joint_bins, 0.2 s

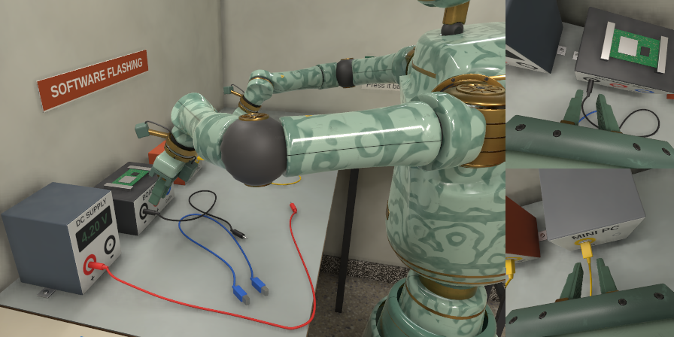R joints 79 51 -75 91 -145 76 22, 638 -310 54, 50 1 -87, 0 -100 -1, 25. L joints 98 31 -96 88 -140 81 40, 644 155 91, 47 1 -88, 0 -100 -1, 24. Torso joints 269. Base. Camera 244 851 511, 24 -88 -42, -97 -26 0

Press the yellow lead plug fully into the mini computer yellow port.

127 126 128 124 128 125 128 58 128 128 128 128 128 128 128 57 128 128 128 128
